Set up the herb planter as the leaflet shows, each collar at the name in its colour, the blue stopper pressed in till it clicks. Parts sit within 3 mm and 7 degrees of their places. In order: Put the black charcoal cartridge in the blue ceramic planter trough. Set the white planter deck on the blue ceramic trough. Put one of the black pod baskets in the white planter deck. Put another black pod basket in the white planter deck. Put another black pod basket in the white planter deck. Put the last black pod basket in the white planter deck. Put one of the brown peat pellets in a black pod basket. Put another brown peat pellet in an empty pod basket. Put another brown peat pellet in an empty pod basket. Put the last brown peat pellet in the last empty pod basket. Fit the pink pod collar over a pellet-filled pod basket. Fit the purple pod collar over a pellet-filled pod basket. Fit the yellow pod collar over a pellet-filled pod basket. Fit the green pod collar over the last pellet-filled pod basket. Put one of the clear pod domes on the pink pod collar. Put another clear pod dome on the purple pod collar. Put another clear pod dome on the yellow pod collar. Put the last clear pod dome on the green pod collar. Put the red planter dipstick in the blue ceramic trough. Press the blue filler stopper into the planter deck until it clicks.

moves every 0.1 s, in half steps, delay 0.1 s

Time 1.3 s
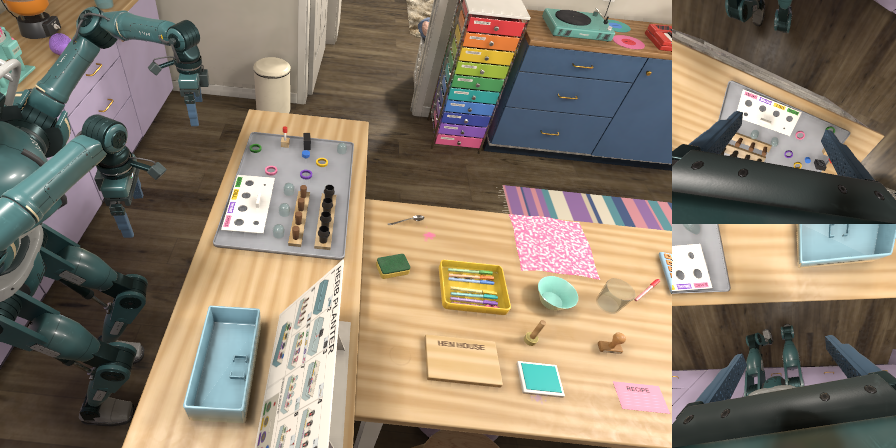C547 R402693428500600500511500401110e367649362 L416689529501600501488499599110e350648560

hold
R500494500 L500494500
R500480500e500482500 L500480500e500482500
R500464500e500464500 L500464500e500464500
R500456500e500456500 L500456500e500456500
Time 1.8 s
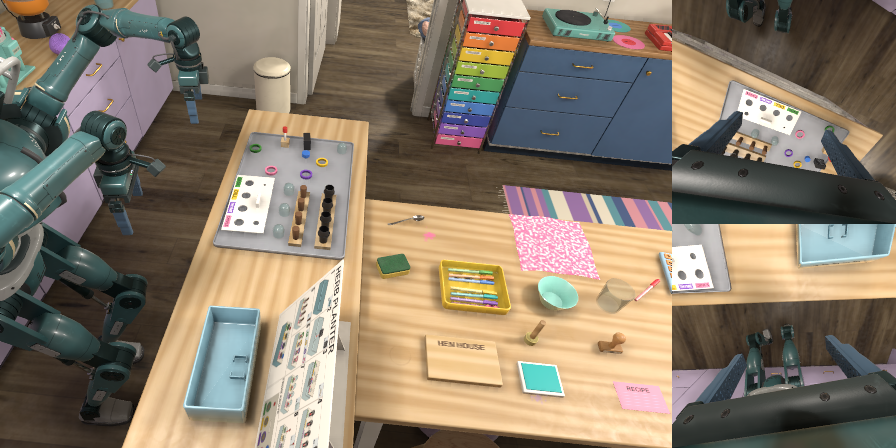C547 R402688428500600500511500401110e367645363 L416685529501600501488499599110e350644560

R500460500e500458500 L500458500e500458500
R500470500e501464499 L500470500e500464503
R500486500 L500486500e500480503
hold
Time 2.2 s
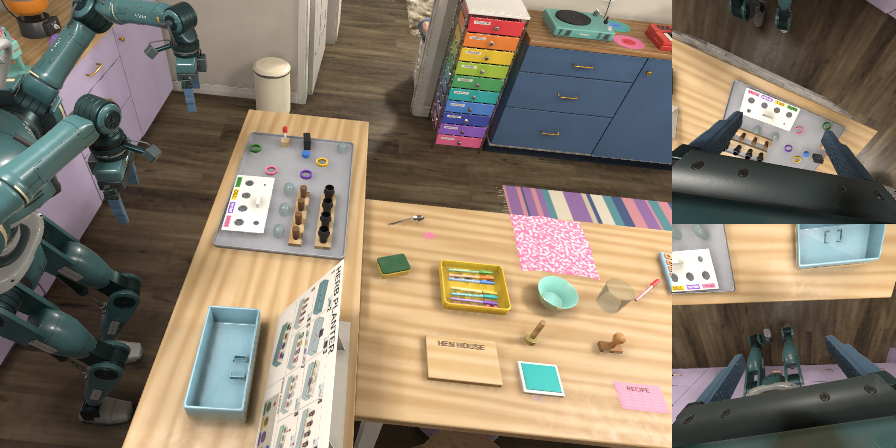C547 R402682428500600500511500401110e367639362 L416678529501600501488499599110e350638560

R500500500
hold
hold
hold
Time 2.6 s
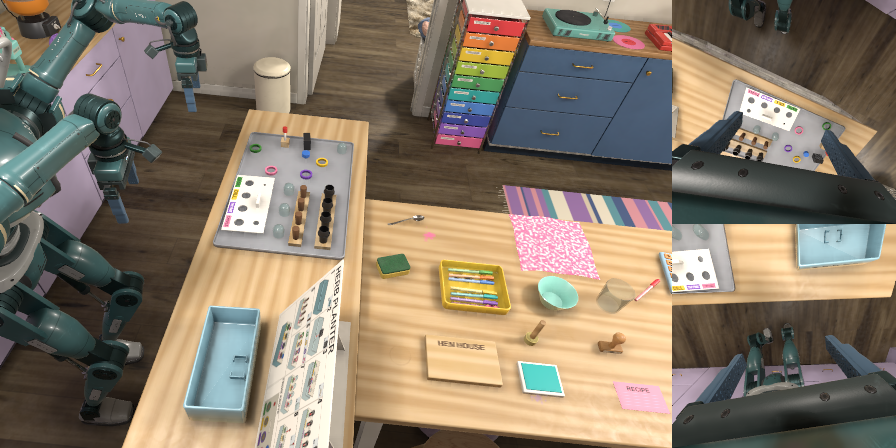C547 R402682428500600500511500401110e368638362 L416678529501600501488499599110e350637560

B501500495
B504501486
B507502475
B509503464
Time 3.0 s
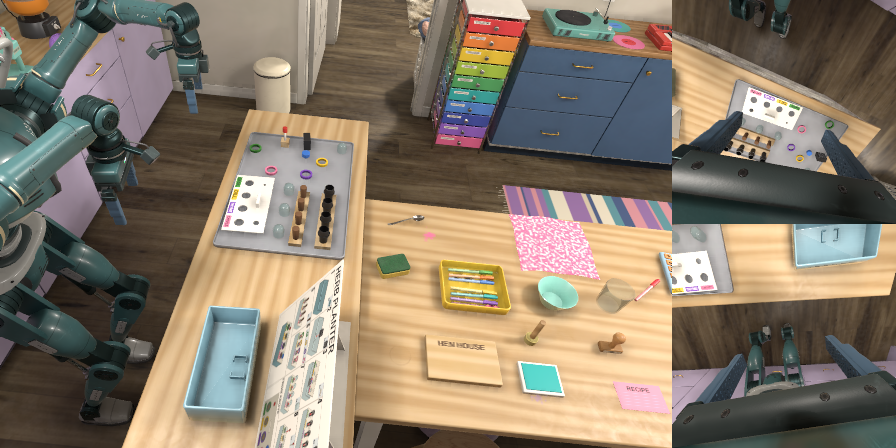C547 R402682425500600500507500400110e365638360 L421678525501600501492499600110e355637559

B512504454
B514504446
B516505439
B518505433
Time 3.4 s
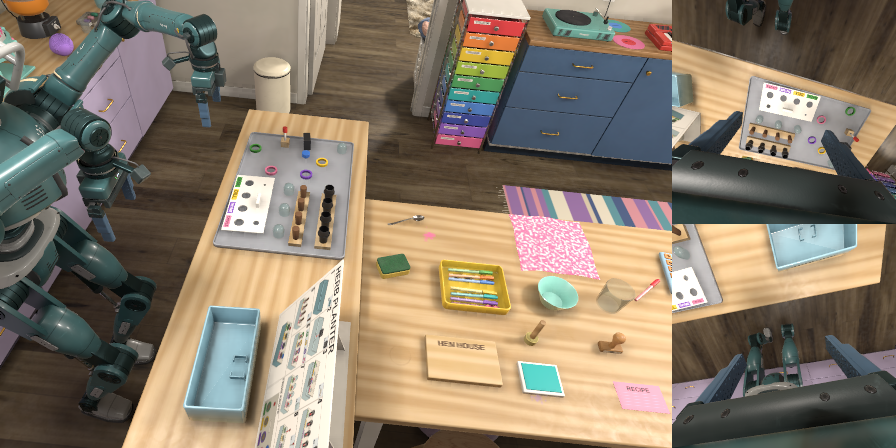C547 R401682413500600500494500400110e358638356 L433678510501600501505499600110e370637554

B519505428
B520505424
B521505422
B521505422
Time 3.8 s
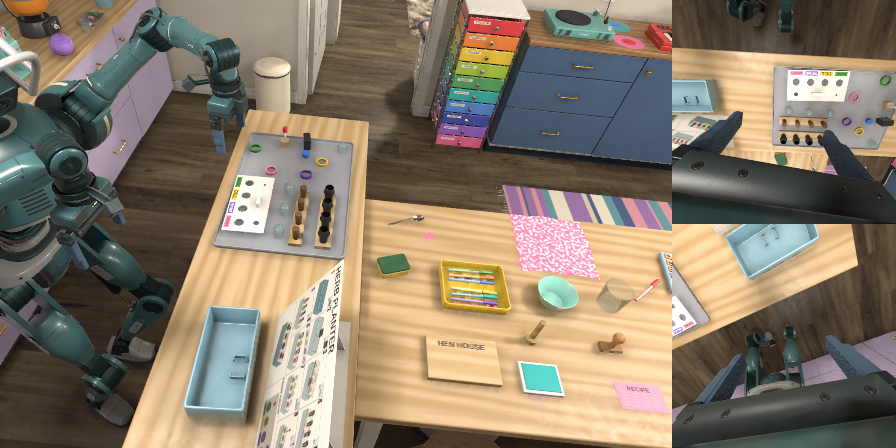C547 R397682395500600500471500404110e342638349 L450678482501600500528499596110e398637540

B520505423
B519505426
B518505431
B517505437
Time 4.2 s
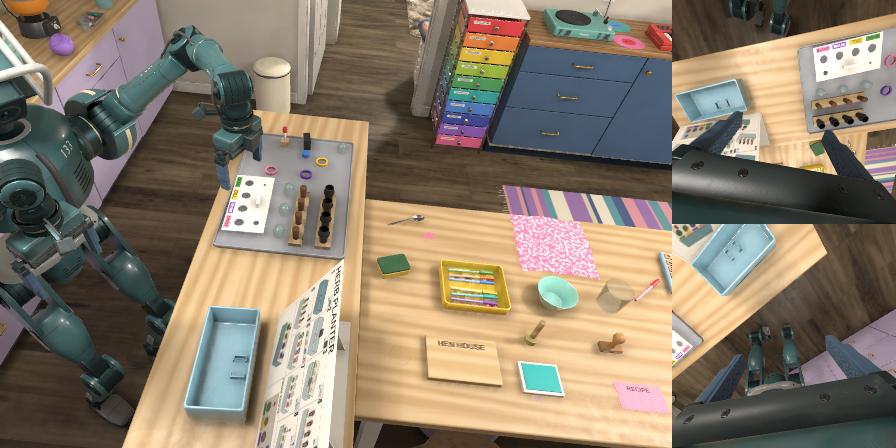C547 R389682378500600500450500413110e324638345 L460678450501600500549499587110e423637518

B515505443
B513504451
B510503461
B507502471
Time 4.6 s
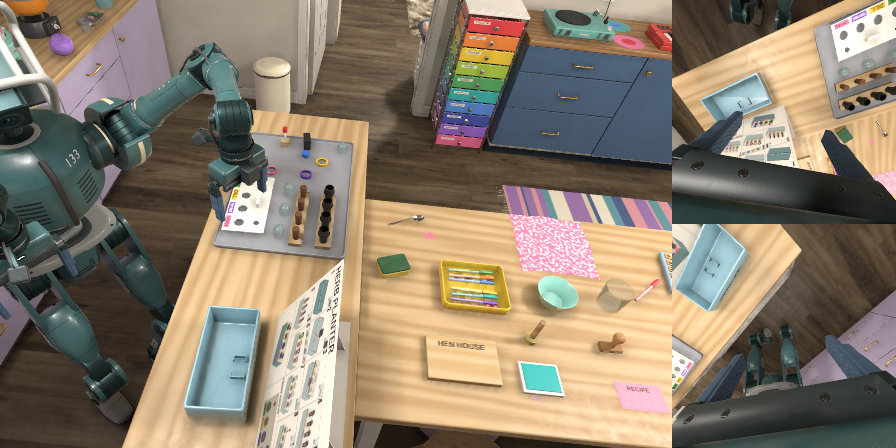C547 R380682366500600500435500424110e308638346 L463678424501600500564499577110e440637495

B505501481
hold
hold
hold
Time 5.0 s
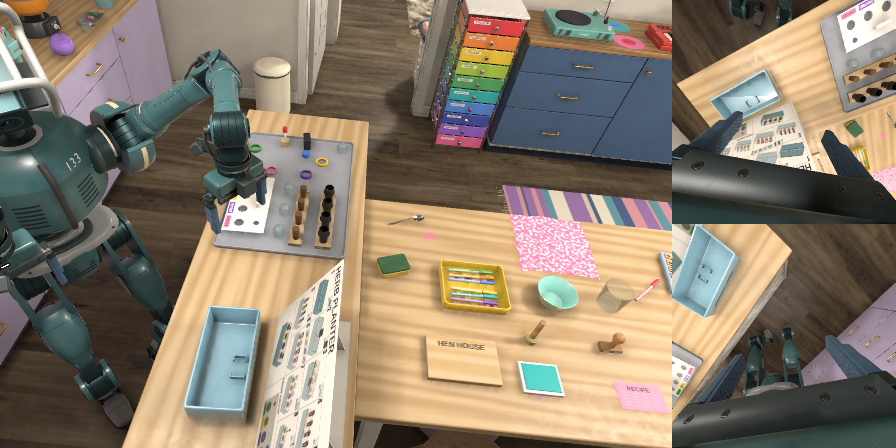C547 R378682364500600500433500426110e306638346 L463678419501600500566499575110e442637490

hold
hold
L502506515501490501460
L504514534501480501460
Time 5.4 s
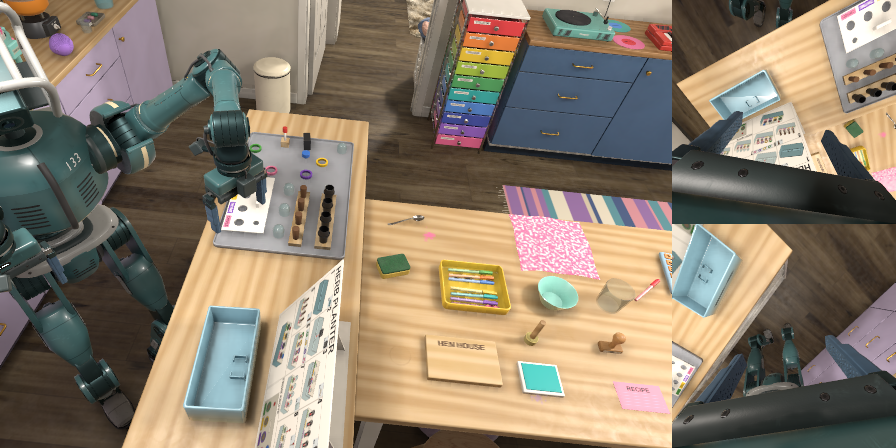C547 R378682364499600500433500426110e306638346 L463678420501600500566499575109e442637491

L506518549501472501461
L508522556502466504500
L510524560502462504500
L508524562503462503500
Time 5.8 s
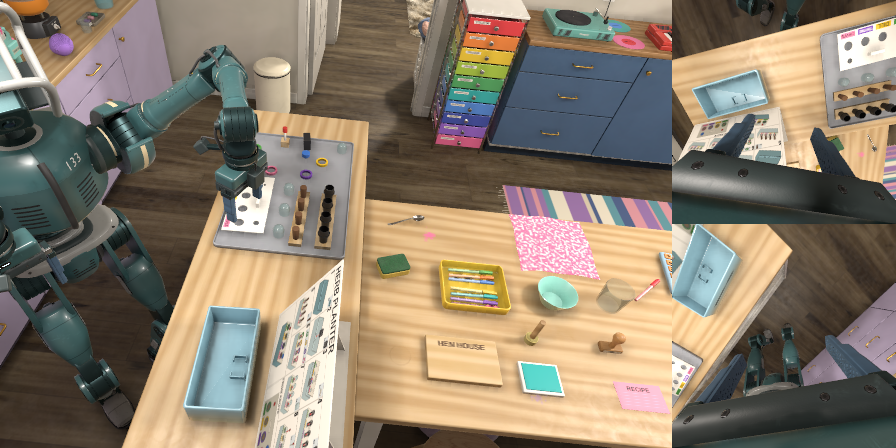C547 R378682364499600500433500426110e306638346 L465683433498600501543500590069e444640503

L507524561503462503500e497512554
L508522559502462504500e501522555
L508522559502464504500e508538556
L508524562502464504500
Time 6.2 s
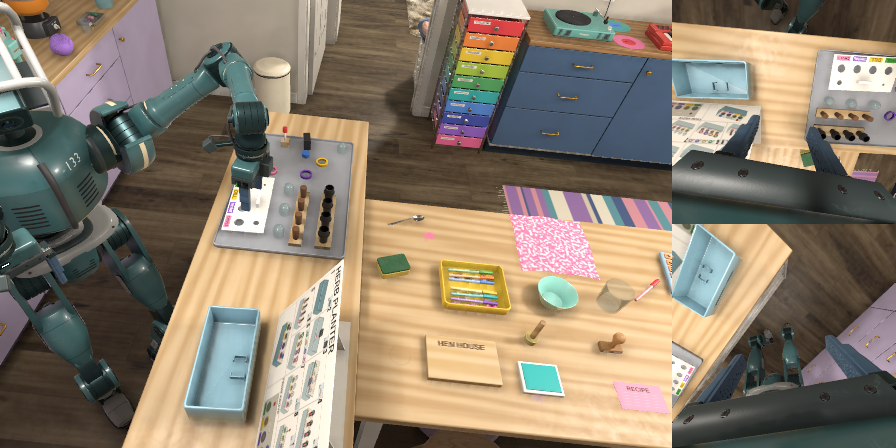C547 R378682364500600500433500426110e306638346 L466689446495600501516500599066e444646515

L508526562502462504500e504546555
L508524559500462506500e502550554
L508524559499464504500e495544553
L508522559500464503500e494548551
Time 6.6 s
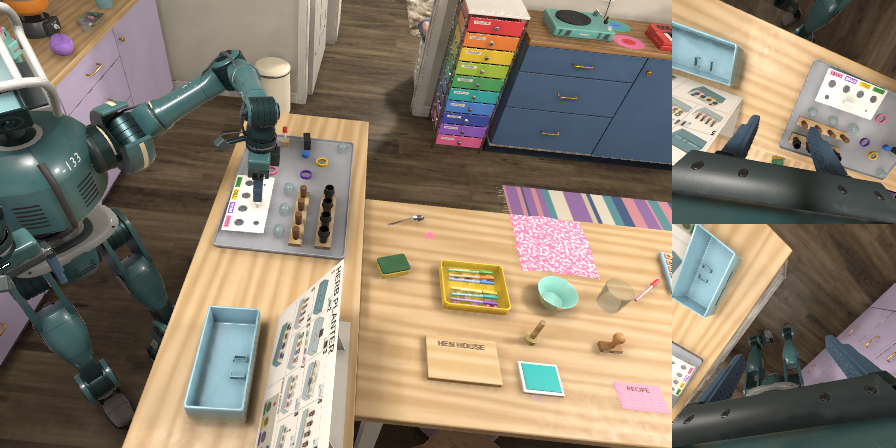C547 R378682364499600500433500426110e306638346 L468694458492600499490500600066e445653525

L508522559500462503500e494556548
L510524560499462504500
L510524560499464504500
L508524559500464503500
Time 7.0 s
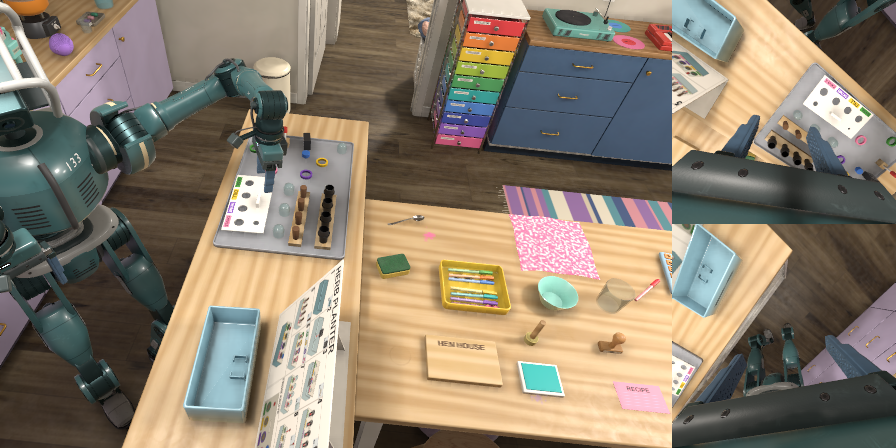C547 R378682364499600500433500426110e306638346 L470699471490599495462501593066e443665536

L508524559500462503500
L510524558499462504500
L511524559497464503500
L511524559497464503500
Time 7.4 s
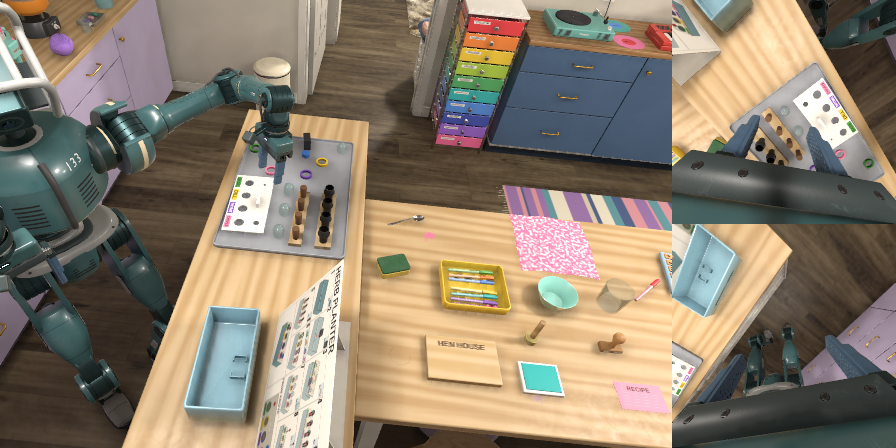C547 R378682364500600500433500426110e306638346 L472705486489599490435500576066e437681546

L508524559497462503500
L510524558497462503500e473544527
L510524558499464501500e469534525
L510524560499464501500e467530524
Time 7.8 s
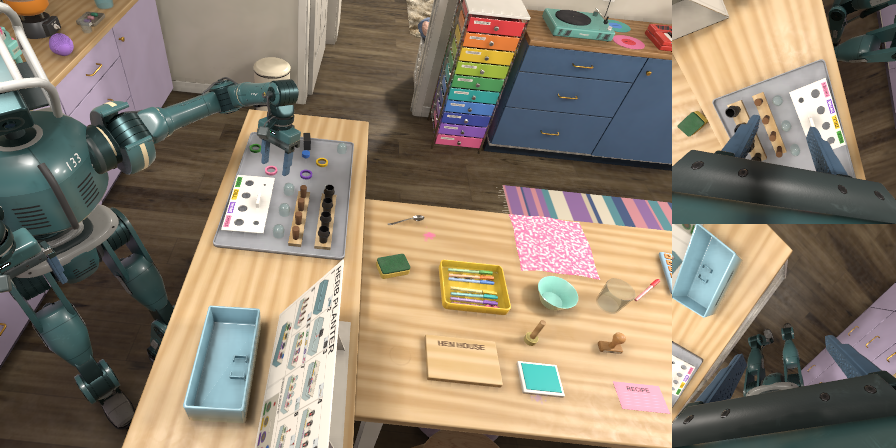C547 R378682364499600500433500426110e306638346 L474710497490598485418500557066e433690551

L511522559497462503500e466530523
L511524559497462503500e463528523
L511524559497464500500e463518523
L510524558497464500500e459512524
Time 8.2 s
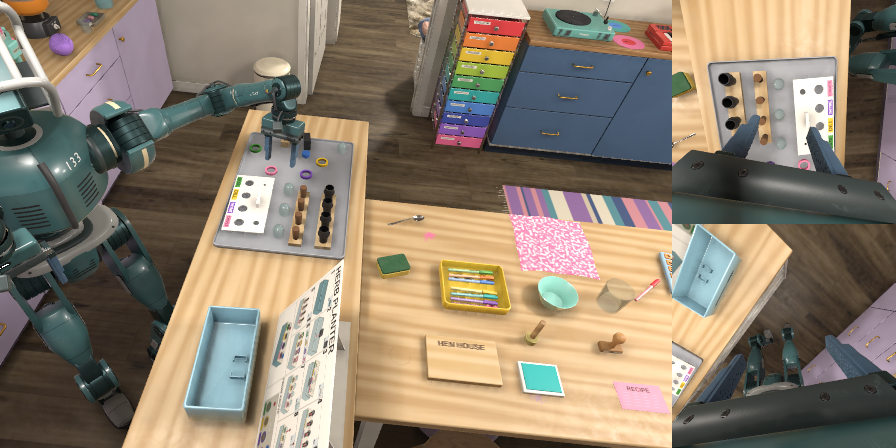C547 R378682364499600500433500426110e306638346 L476716512494598480404500528066e423697558

L511524556496462502500e460502523
L512524558496462502500e460494523
L511524559497464500500e457492523
L511524559496464499500e460492520
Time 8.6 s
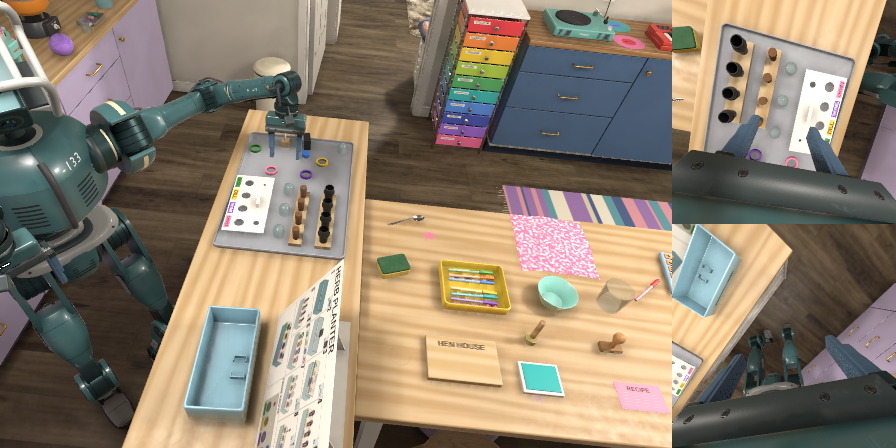C547 R378682364499600500433500426110e306638346 L479721525500597476400500500066e414696563

L512522560496462499500e461486519
L512522560496462499500e467486516
L512524560496464499500e471498511
L512524560497462497500e473508508
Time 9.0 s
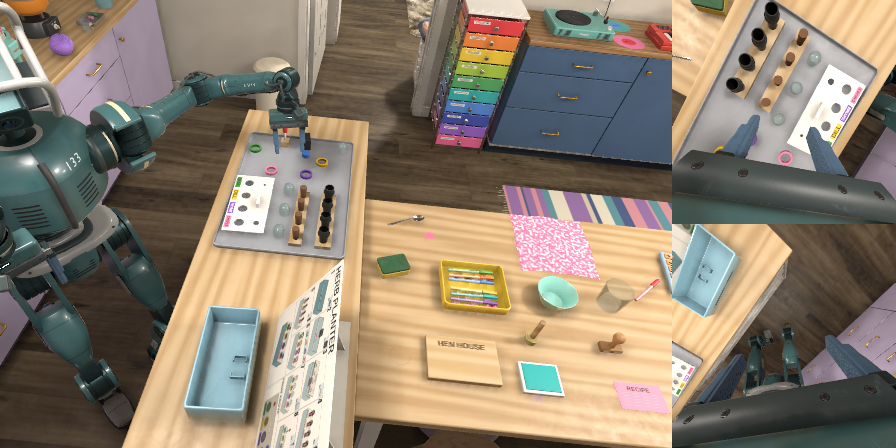C547 R378682364499600500433500426110e306638346 L481725537506596474403500475066e408694565

L512524558499462499500e479510505
L512524560499462499500
L514524562497464497500
L511524562497464497500
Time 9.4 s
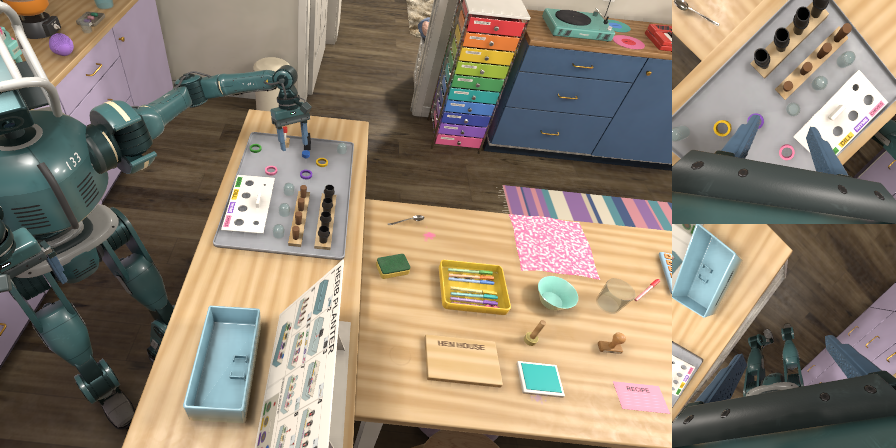C547 R378682364500600500433500426110e306638346 L484731550515596475414500448066e403696567

L511524562497462497500
L511524562497462497500e489514500
L512524560497462497500
L514524562497462497500
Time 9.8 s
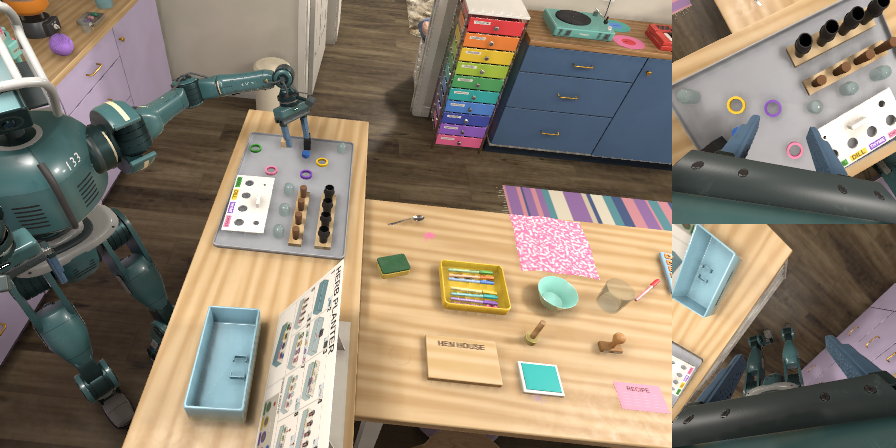C547 R378682364500600500433500426110e306638346 L486736564524595478432500426066e400698567

L513522563498462496500
L511522565498464496500
L510524563498464496500
L511524562498462496500e503512497
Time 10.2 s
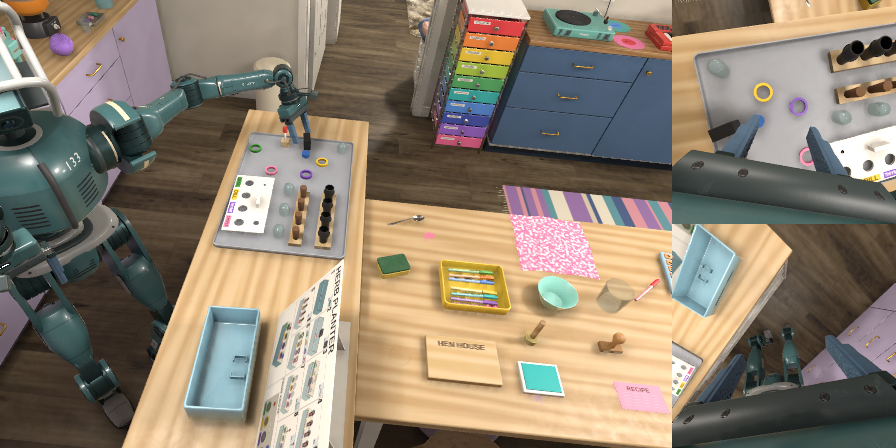C547 R378682364500600500433500426110e306638346 L489742579532593485459500409066e399699567

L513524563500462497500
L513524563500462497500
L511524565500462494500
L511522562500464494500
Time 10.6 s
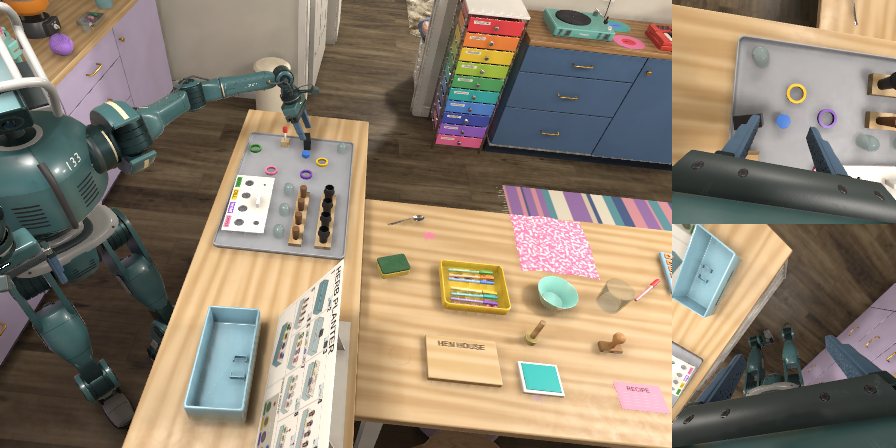C547 R378682364499600500433500426110e306638346 L491747592537593493484499401066e401700567

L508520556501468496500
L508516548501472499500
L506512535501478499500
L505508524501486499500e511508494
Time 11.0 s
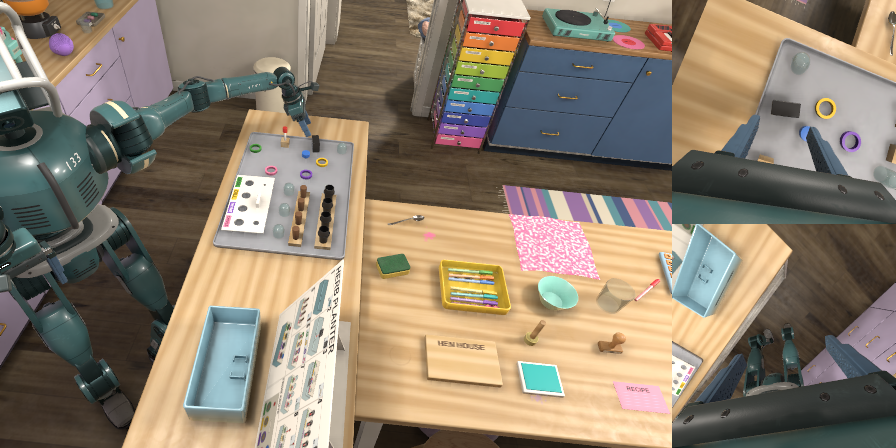C547 R378682364500600500433500426110e306638346 L493751604540592503508500400066e406699565

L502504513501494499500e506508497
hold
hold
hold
